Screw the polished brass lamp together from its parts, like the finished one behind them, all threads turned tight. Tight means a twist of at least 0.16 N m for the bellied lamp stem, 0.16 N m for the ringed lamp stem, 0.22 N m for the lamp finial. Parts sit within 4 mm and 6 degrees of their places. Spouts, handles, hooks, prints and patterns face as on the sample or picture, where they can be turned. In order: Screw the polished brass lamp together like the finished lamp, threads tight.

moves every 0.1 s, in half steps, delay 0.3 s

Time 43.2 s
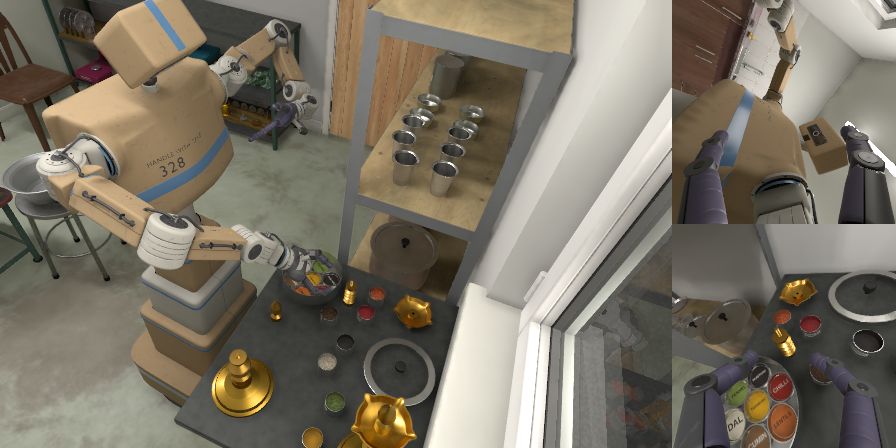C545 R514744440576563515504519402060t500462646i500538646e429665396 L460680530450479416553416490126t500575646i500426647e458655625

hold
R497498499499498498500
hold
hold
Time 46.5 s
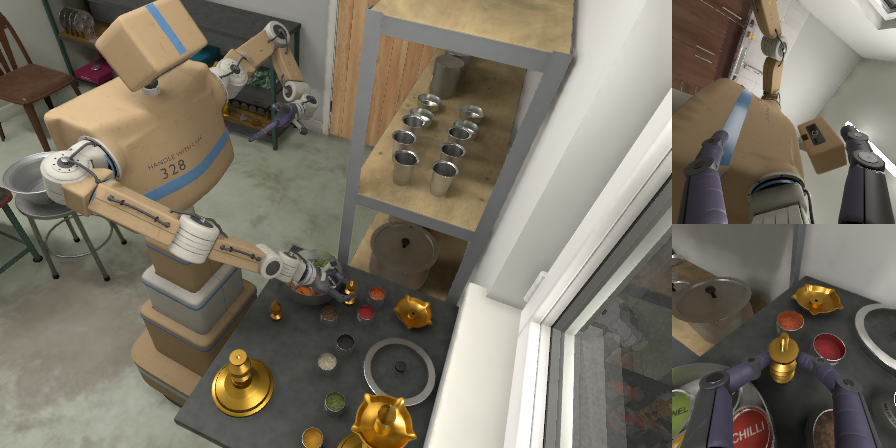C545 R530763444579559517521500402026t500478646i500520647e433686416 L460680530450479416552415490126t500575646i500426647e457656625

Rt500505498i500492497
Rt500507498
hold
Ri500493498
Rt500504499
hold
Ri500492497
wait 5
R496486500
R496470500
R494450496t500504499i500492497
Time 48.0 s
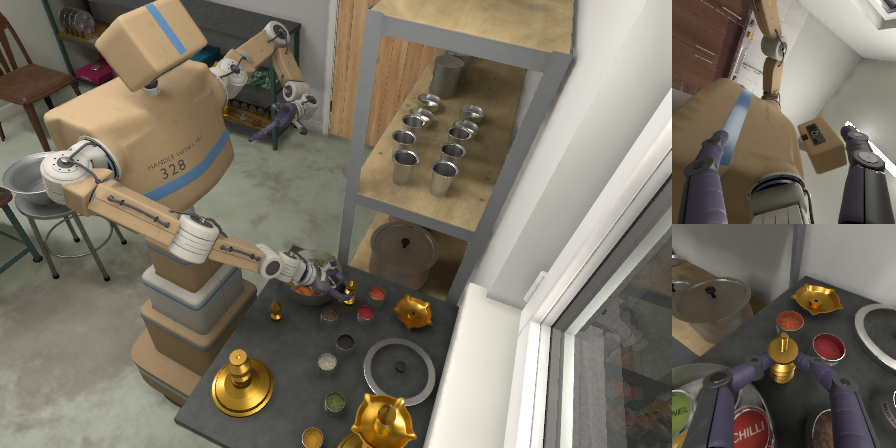C545 R530763444579559517521500402020t500481645i500518646e433686416 L460680530450479416552415490126t500575646i500426647e457656625

R489432490500502500500t500505499i500493498
R479414481500506500500t500506498i500492497
R467406471500510500500t500507498i500491497
R453404457500518500500t500508497i500489496
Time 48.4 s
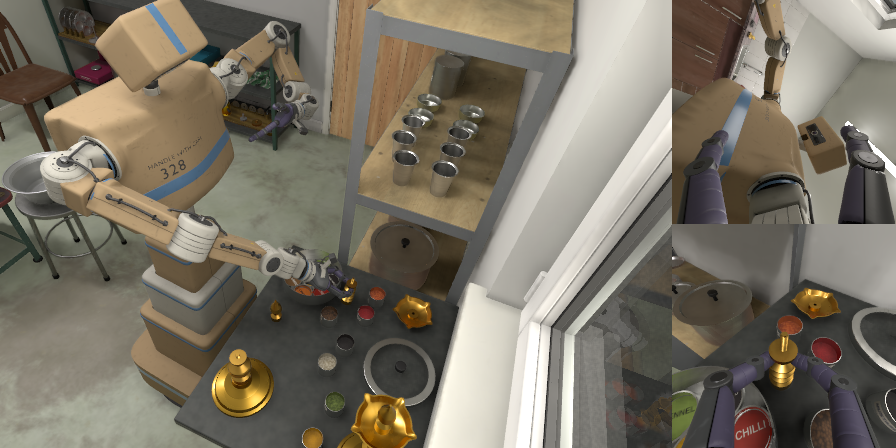C545 R529758443579559517521500402016t500482645i500515645e434681412 L460680530450479416553416490126t500575646i500426647e457656625

R442414447500524500500t500509497i500487496
R432428440500526500500t500509497i500486495
R427438434500526500500t500510496i500485494
R426448430500526500500t500512496i500483493
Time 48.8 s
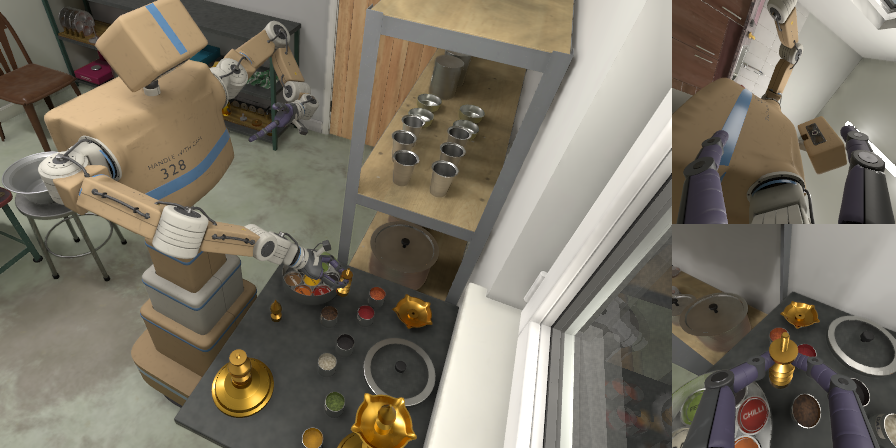C545 R521739436580560509511500401015t500483645i500515645e430660397 L460680530450479416553415490126t500575646i500426647e457656625

R424452426500526500500t500513495i500482492
R422456427500526500500i500480491
R421460425500528500500
R421462425500528500500t500514494i500478490
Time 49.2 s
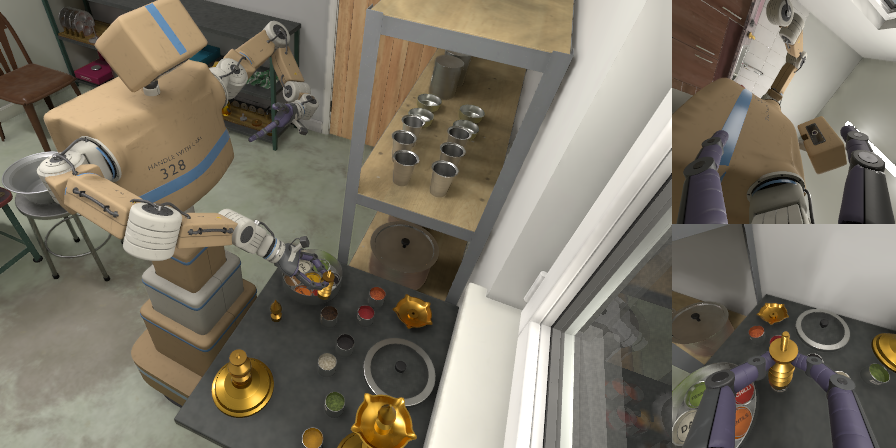C545 R506727422580559494492500400014t500484645i500514646e422650386 L460680530450479416553416490126t500575646i500426647e457656625

R420464422500528500500t500515494i500477489e467464480
R421468421500528500500t500516493i500476488
R421470419498528501500t500517492i500475487
R420474422498528501500t500518492i500474487
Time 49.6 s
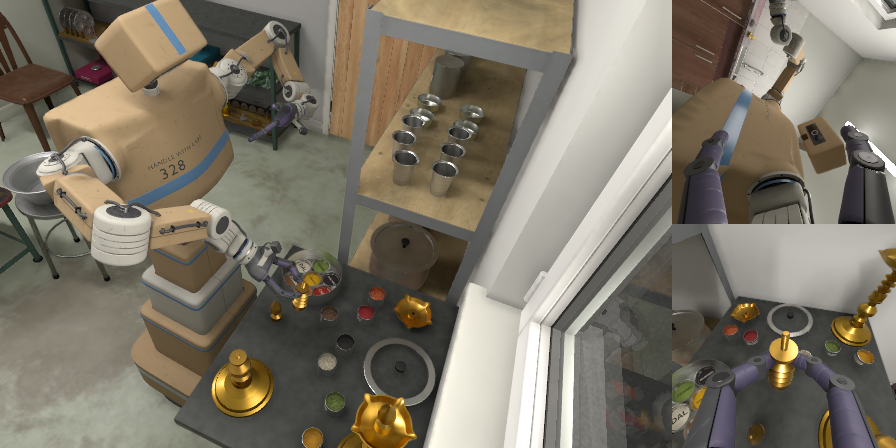C545 R490719406578559479474500403014t500484645i500514646e413643379 L460680530450479416553415490126t500575646i500426647e457656625

R421476421498528501500i500473486
R426482426500528500500t500519491i500471485
R434488435500524500500t500520491i500470484e471482489
R446498447498520501500e481490491
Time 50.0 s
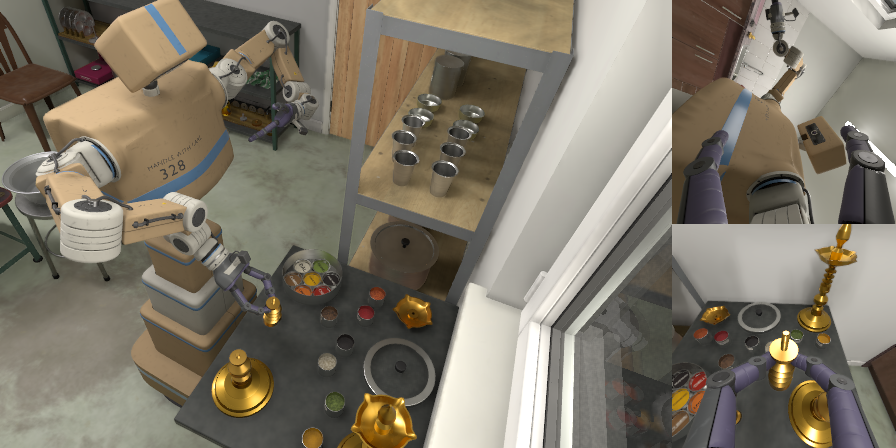C545 R474713390573559465457500410013t500484645i500514646e404637374 L460680529450479416552415490126t500575646i500426647e457656625

R460506459498516501500t500521490i500469482e488498492
R475510474500510500500
R485510487500506500500
hold
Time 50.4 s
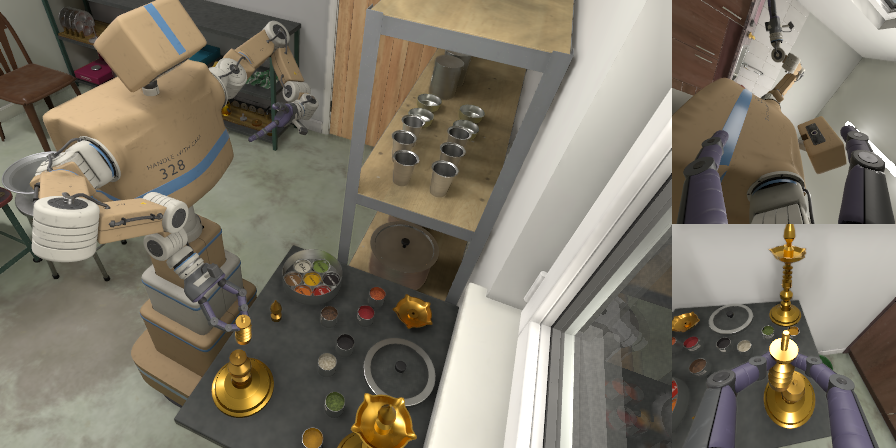C545 R461712378567559454444500417013t500484645i500514646e399636372 L460680529450479416552415490126t500575646i500426647e457656625

R496500500498502501500
hold
hold
hold
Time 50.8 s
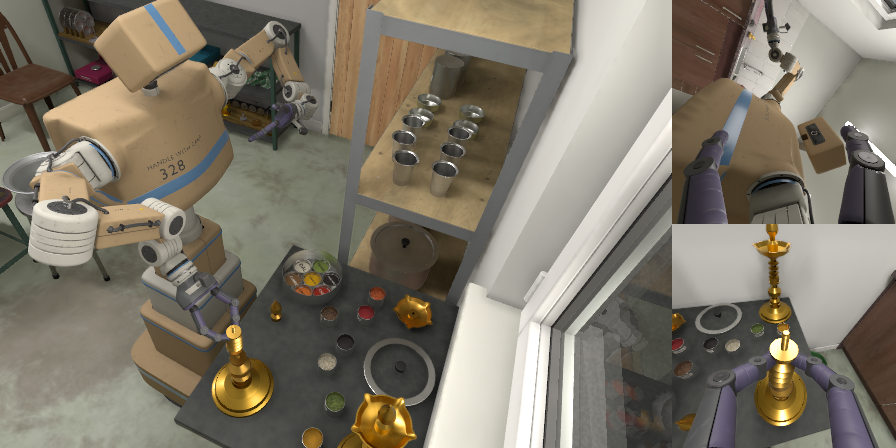C545 R459714375565559452441500419013t500484645i500514646e399636372 L460680529450479416552415490126t500575646i500426647e457656625

R497504499496496495500
R497512499490494493500
R496516500490492491500e526520508
R496514502490492491500e530516513
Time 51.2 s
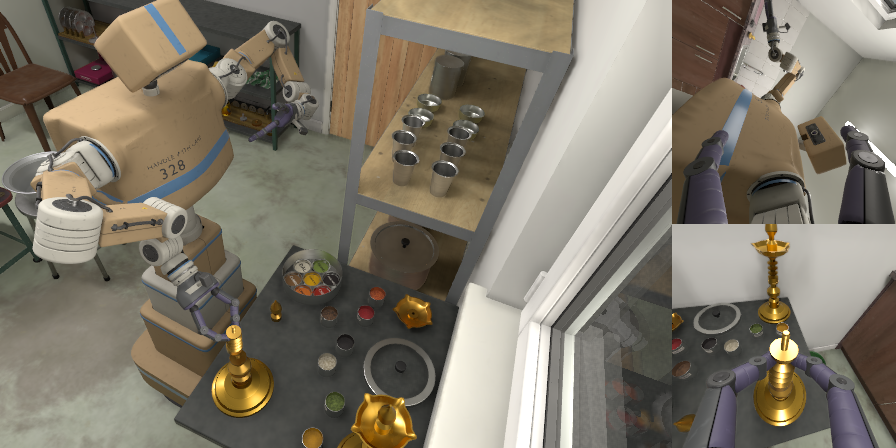C545 R459714375565559451440499420013t500485645i500514646e401637372 L460680529450479416552415490126t500575646i500426647e457656625

R496508502492494492500e525510513
R496504502494496496500e522500514
hold
hold
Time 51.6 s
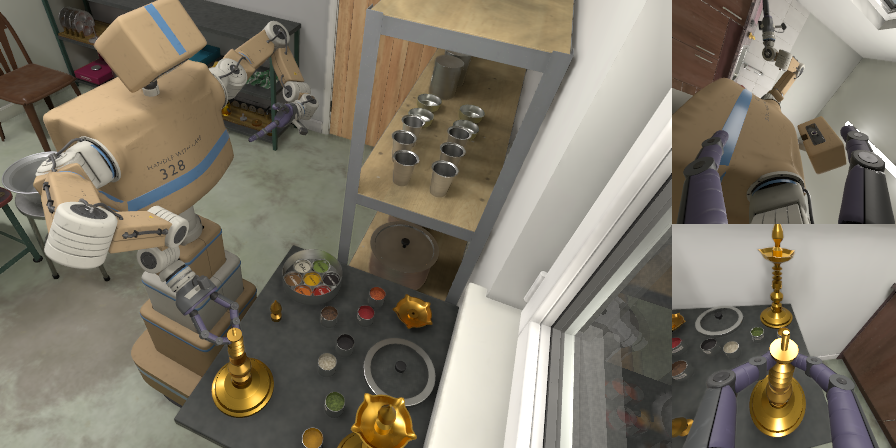C545 R459718375571551451445497417013t500485645i500514646e406640375 L460680529450479416552415490126t500575646i500426647e457656625

hold
hold
hold
R495502504499498498500
R493506505
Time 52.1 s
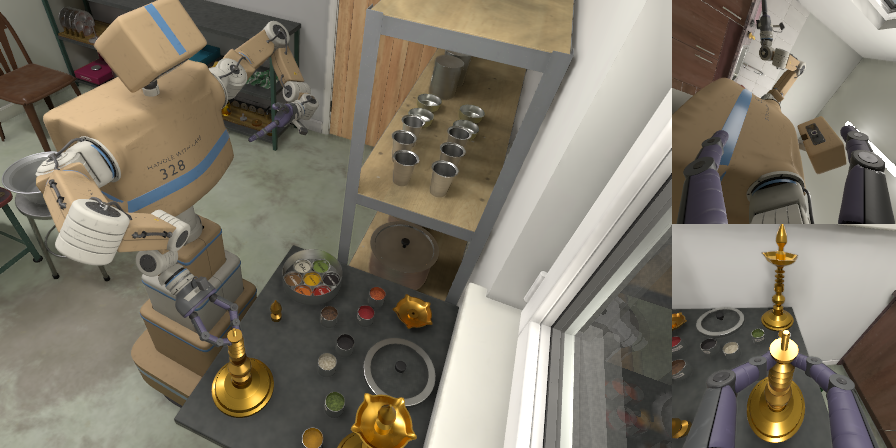C545 R459718374572550451446496416013t500485645i500514646e408640376 L460680529450479416552415490126t500575646i500426647e457656625

R495508502499498498500
R496508502
R496504502
R496500502
hold
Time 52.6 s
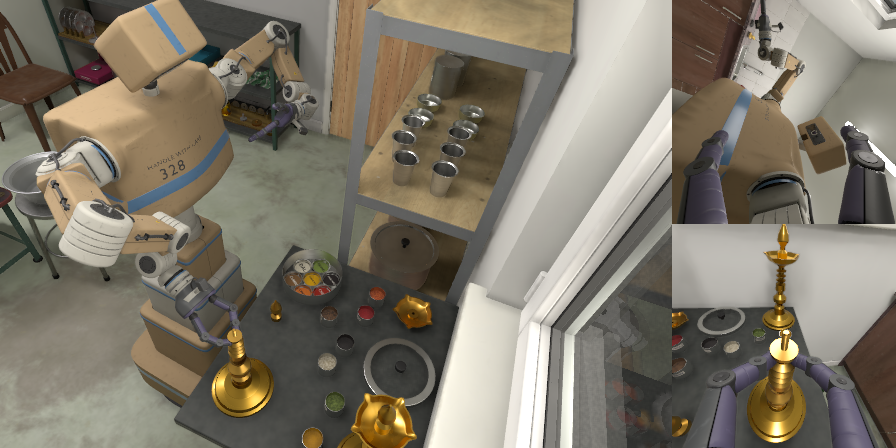C545 R459720375573549452447496415013t500485645i500514646e409643376 L460680529450479416552415490126t500575646i500426647e457656625

hold
R496498502
hold
hold
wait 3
